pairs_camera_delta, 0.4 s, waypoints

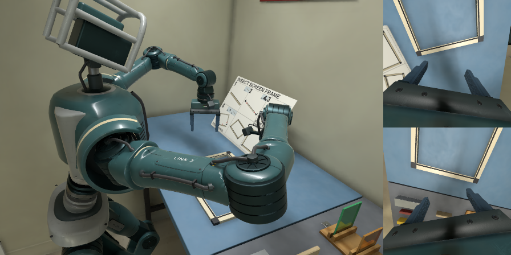R 209 159 709, -2 90 43, 64 -32 70, 90. L 54 3 1026, -1 90 43, -100 -3 4, 90. Base. Camera 1436, 1 -90 -44

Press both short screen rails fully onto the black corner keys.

R: position x=+16 y=-4 z=-4 rotation rx=-0.2 ry=+14.8 rz=+6.8 | L: position x=+10 y=-11 z=+8 rotation rx=+0.1 ry=-14.6 rz=-7.0 | base forward=+0 left=+0 turn_left=+0.0
